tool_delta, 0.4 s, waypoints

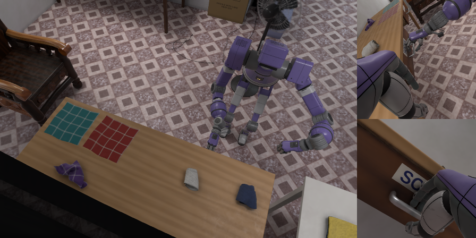R 234 1486 625, -26 74 -61, -30 -67 -68, 27, tips 15 26 125, 24 68 125, 7 67 125, -10 40 66. L 634 1292 566, 0 100 1, 98 0 -18, 17, tips 15 -24 124, 15 -69 125, 7 -44 74, -10 -40 66. Base. Camera 2184, 1 86 52, 100 -1 0

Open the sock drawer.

R500500500500500500486t500508500i500494500m500493500r500500500 L500500500499500499501t500501500i500500500m500499500r500500500 B501500500
